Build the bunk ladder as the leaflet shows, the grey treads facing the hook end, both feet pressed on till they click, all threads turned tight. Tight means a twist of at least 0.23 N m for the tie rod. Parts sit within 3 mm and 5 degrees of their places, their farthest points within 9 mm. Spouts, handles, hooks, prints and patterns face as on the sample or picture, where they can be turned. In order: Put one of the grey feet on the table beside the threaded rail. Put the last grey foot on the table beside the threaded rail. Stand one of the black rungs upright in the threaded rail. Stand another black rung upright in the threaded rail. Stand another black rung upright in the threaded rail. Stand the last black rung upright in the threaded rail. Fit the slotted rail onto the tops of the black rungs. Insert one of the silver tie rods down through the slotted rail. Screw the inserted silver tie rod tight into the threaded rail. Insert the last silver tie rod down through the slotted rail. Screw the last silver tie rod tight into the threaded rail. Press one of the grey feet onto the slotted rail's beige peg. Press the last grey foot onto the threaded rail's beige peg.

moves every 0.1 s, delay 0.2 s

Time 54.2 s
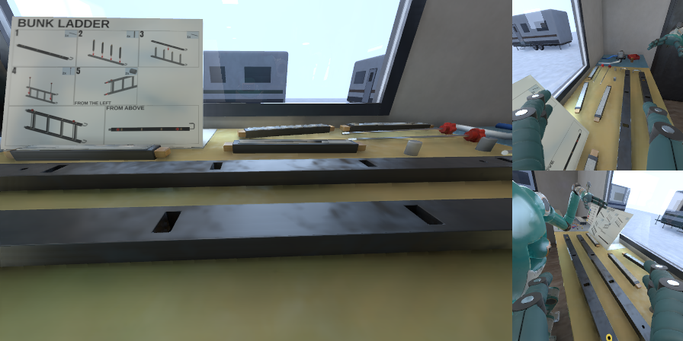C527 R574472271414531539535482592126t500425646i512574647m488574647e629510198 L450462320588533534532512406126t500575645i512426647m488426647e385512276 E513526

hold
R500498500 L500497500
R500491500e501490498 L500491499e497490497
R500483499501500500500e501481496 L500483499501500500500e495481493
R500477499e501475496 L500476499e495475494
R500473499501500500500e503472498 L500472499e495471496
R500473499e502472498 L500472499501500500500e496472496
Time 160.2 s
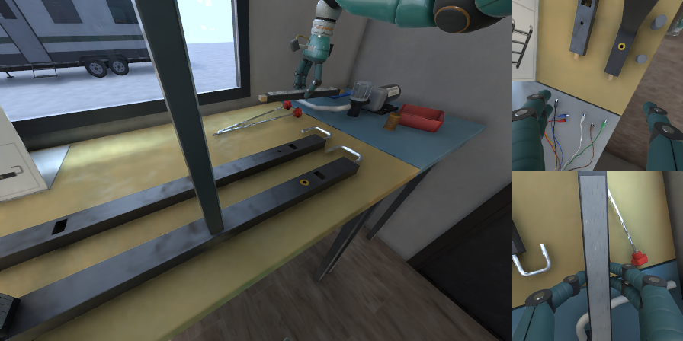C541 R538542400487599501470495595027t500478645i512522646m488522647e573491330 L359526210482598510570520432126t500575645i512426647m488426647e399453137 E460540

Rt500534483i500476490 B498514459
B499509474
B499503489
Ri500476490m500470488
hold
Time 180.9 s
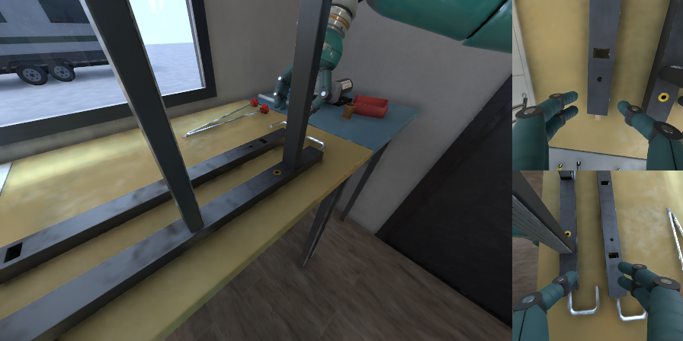C541 R520538349467592479436494576058t500462646i512537647m488537646e597499318 L365549225490600500566507425057t500538645i512464647m488464647e391476154 E460540

R492514512512500487500
R491515512512500487500
R492516511512500486500
R493515511511500487500
R495509507507500492500
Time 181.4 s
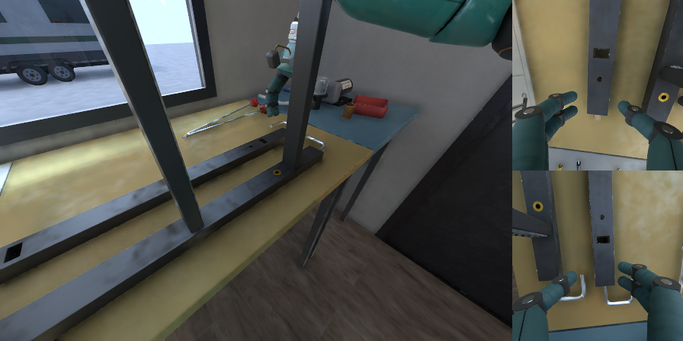C541 R517546356492600502434493575058t500462646i512537647m488537646e587499323 L365549225490600500566507425058t500538645i512463647m488463647e391476155 E460540

hold
hold
hold
R500510500500500501500 L500510500
R501518499500501502500 L500519501
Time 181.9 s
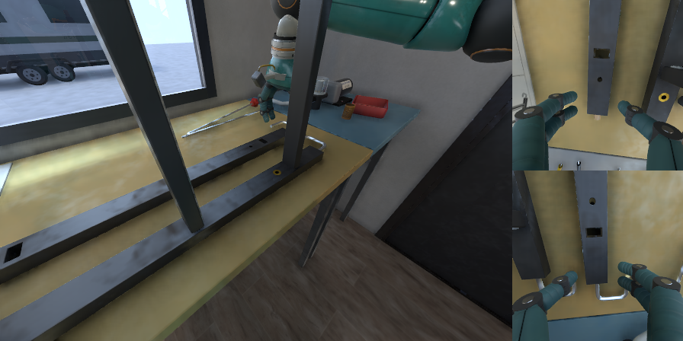C541 R515549359502599510433493574058t500462646i512537647m488537646e583499324 L365549225490600500566507425058t500538645i512463647m488463647e391476154 E460540

R501519499 L501520501500501500500
R500514500 L501515501
R500513500 L500513500
R500512500 L500512500
R500508500 L500508500
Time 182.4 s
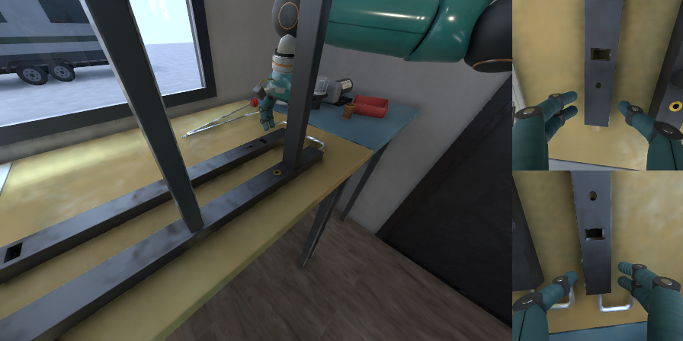C541 R515557358500599510434492575058t500462646i512537647m488537646e584503322 L366557226490600500565507425058t500538645i512463647m488463647e391481156 E460540

hold
hold
Rt500504500i500496500m500496500 Lt500496500i500504500m500504500
Rt500505500i500495500m500495500 Lt500495500i500505500m500505500
Rt500505500i500495500 Lt500495500i500505500m500505500
Rt500505500i500495500m500495500 Lt500495500i500505500m500505500
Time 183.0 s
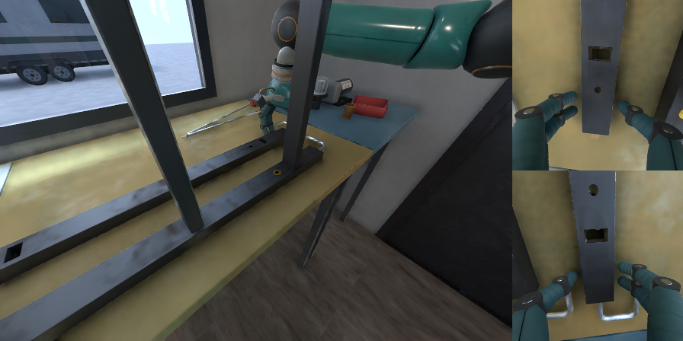C541 R515560358500599510434492575057t500462646i512537647m488537646e584504322 L366560226490600500566507425057t500538645i512463647m488463647e391482156 E460540

Rt500505500i500495500m500495500 Lt500495500i500505500m500505500
Rt500505500i500495500m500495500 Lt500495500i500505500m500505500
Rt500505500i500495500m500495500 Lt500495500i500505500m500505500
Rt500505500i500495500m500495500 Lt500495500i500506500m500506500
Rt500501500i500499500m500499500 Lt500499500i500501500m500501500
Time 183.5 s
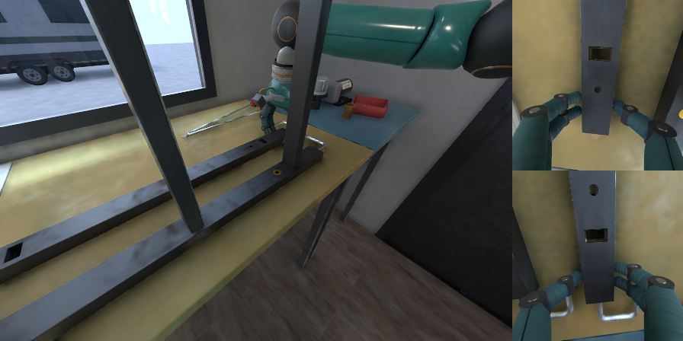C541 R515560358500599510434492575041t500471646i512529647m488529646e584504322 L366560226490600501566507425041t500529646i512471647m488471647e391482156 E460540

Rt500514496i500490498m500491498 Lt500486496i500510497m500510497
Rt500527489i500480493m500481494 Lt500473489i500520493m500520493
Rt500535483i500472489m500473490 Lt500465483i500527489m500527489
Lt500466484
Rt500534484i500472490m500472490 Lt500466484i500527490m500528490
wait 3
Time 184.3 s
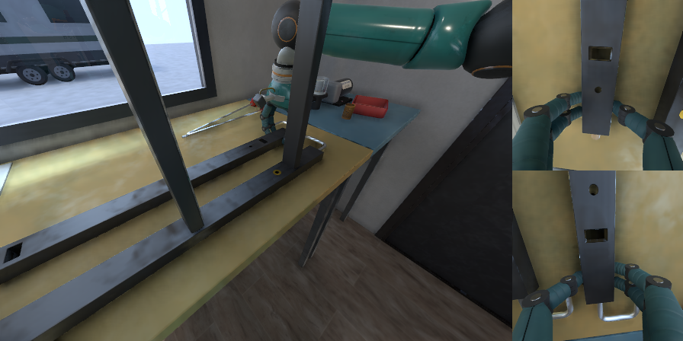C541 R515560358500599510434492575035t500474645i512527646m488527646e584504322 L366560226490600500566507425035t500526645i512474646m488474646e391482156 E460540

hold
hold
L500498500
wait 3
R500489500 L500489500
R500478499 L501479500
R500470499 L501470499
R501466498 L502466498e498480496
R501458497 L502458497e499476495
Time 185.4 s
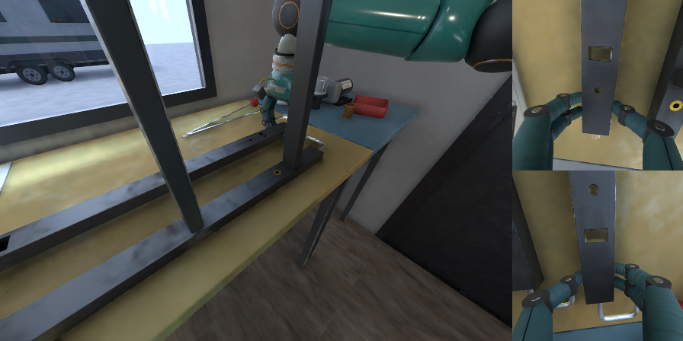C541 R515554358500599510434492575035t500474645i512527646m488527646e584502323 L366554226490599500566507425035t500526645i512474646m488474646e391480155 E460540

R501453496e502473510 L502453496e500475493
R501449495e504464511 L502450496e501475494
R502451494e504459511 L503451495
R501449496e504455509 L502449496
R501450495e503456507 L503450496
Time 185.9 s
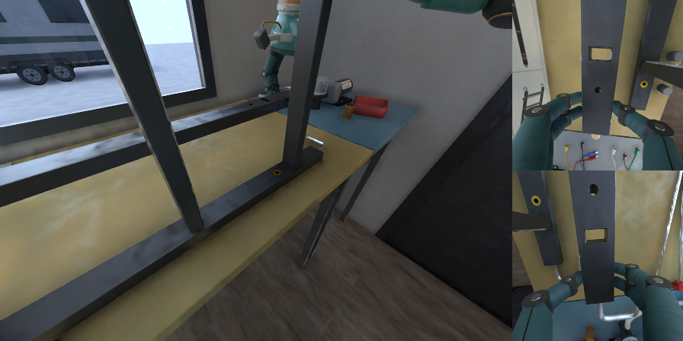C541 R516531357500599510434492575035t500474645i512527646m488527646e586490327 L366531224490599500566507425035t500526645i512474646m488474646e391468152 E460540

R501450495500499500500e502455504 L502450496
R501451495e500460502 L503451496
R501448494e500461500 L503449495
R502451492e499466499 L504451494
R504455488e501468497 L505454490
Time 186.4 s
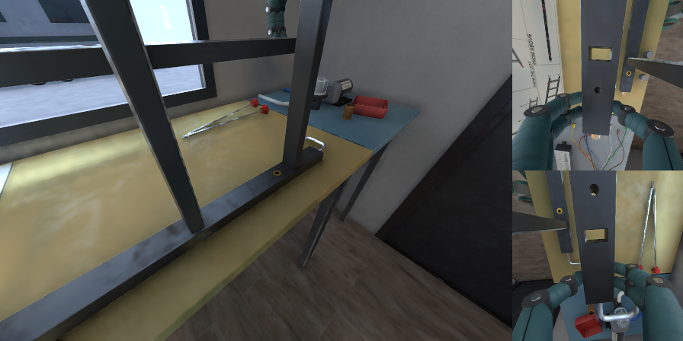C541 R517501354500599511434492575035t500474645i512527646m488527646e587462330 L367501221490599500566507425035t500526645i512474646m488474646e393455149 E460540

R505459484e505470494 L507458485500501500500
R507467477e508478493 L509468479
R508474475 L510474476
R506487483 L507487484
hold
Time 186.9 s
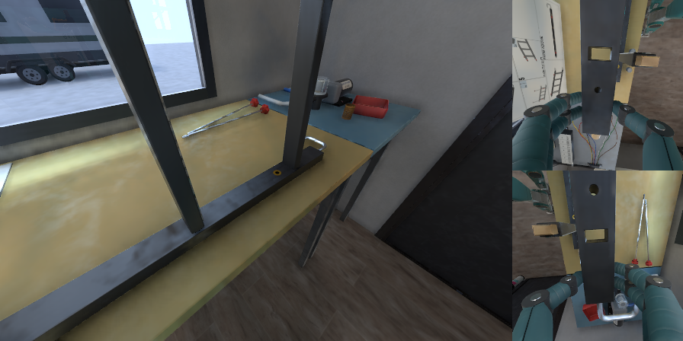C541 R521482345500599510434492575035t500474645i512527646m488527646e591449327 L371482212490599500566507425035t500526645i512474646m488474646e397446143 E460540

R499500500
L500500502
R500499498 L502499499
R506500491 L508500492
R512501484 L513502486
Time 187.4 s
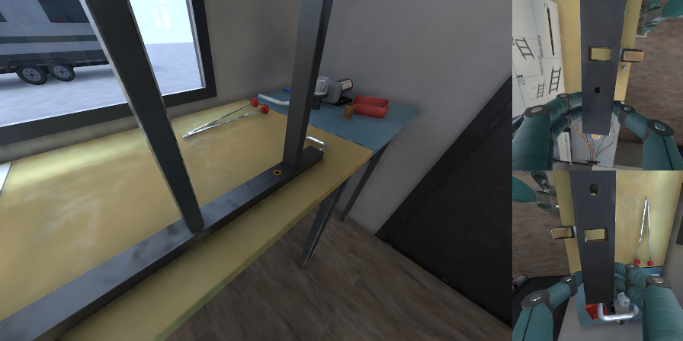C541 R522480343500599510434492575035t500474645i512527646m488527646e592448326 L372480210490600500566506425035t500526645i512474646m488474646e398445142 E460540

R515502480500500500500 L516503483
R514502481 L516503483
R509504486 L511505488
R504505493 L506506494
R501506497 L503507499
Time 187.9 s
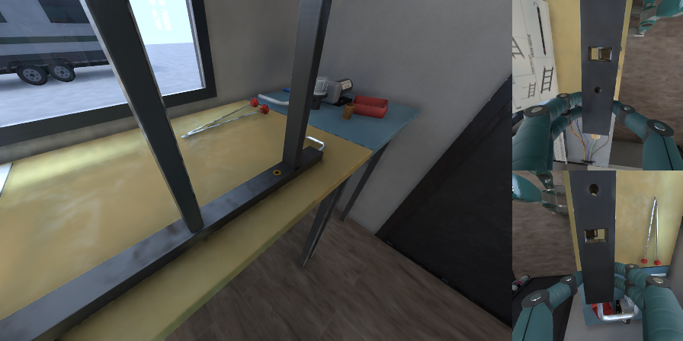C541 R529482335500599510434492575035t500474645i512527646m488527646e600444321 L378482202490599500566507425035t500526645i512474646m488474646e407437132 E460540

R499506499 L501506501
R499505500 L500505501
R499505500 L500505501
hold
hold
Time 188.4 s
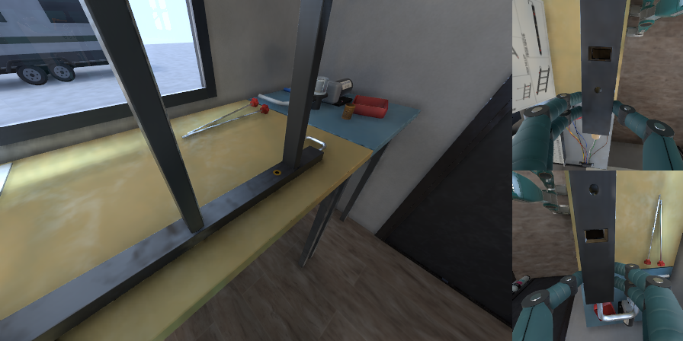C541 R530485334500599510434493575035t500474645i512527646m488527646e602444320 L379485201490600500566507425035t500526645i512474646m488474646e408436131 E460540

hold
R498504500 L500504501
R499508500 L500508501
R499509500 L500510501
R499510500 L500510501
R498510500 L500511501
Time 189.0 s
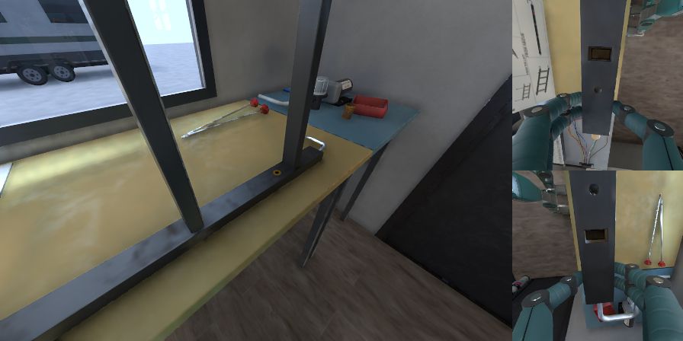C541 R530487334500599510434492575035t500474645i512527646m488527646e602444319 L379487201490600500566507425035t500526645i512474646m488474646e409436131 E460540

R498509500 L500510501
R499506500 L500507501
R498506500
R498506501
Rt500533485i500471489
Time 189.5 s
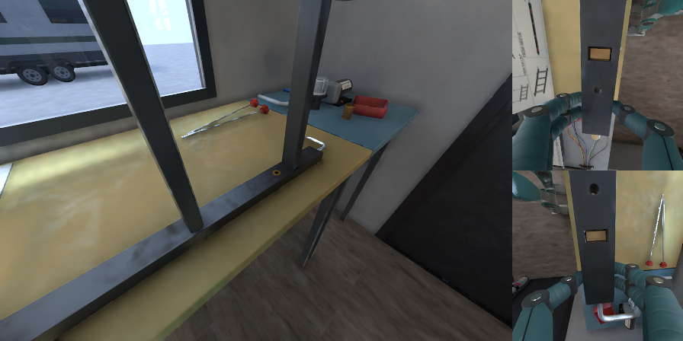C541 R530490334500599510434492575035t500474645i512527646m488527646e602445319 L379490201490599501566507425035t500526645i512474646m488474646e409436130 E460540

hold
R498505500
R498502500 L500503502
R498501500t500525490i500478493m500478493 L500501501t500474490i500521493m500521493
R498501500t500509497i500492498m500492498 Lt500491497i500508498m500508498
Rt500499500i500501500m500501500 L500501501t500501500i500499500m500499500
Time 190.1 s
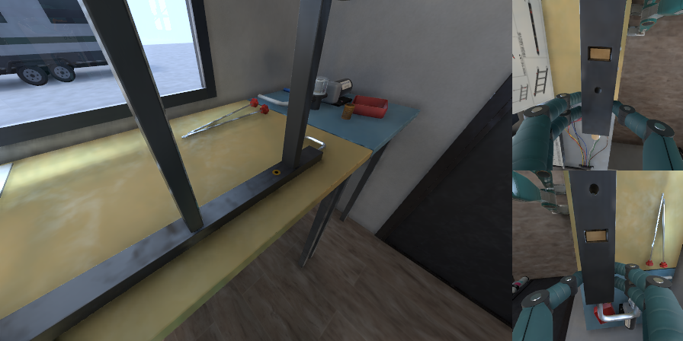C541 R530489334500599510434493575035t500474645i512527646m488527646e602445319 L379489201490600500566507425035t500526645i512474646m488474646e409435131 E460540

Rt500498500i500502500m500502500 Lt500502500i500498500m500498500
R499501500t500498500i500503500m500503500 Lt500503500i500497500m500497500
Rt500497500i500504500m500504500 Lt500503500i500496500m500496500
Rt500492500i500507500m500507500 Lt500508500i500493500m500493500
Rt500492500
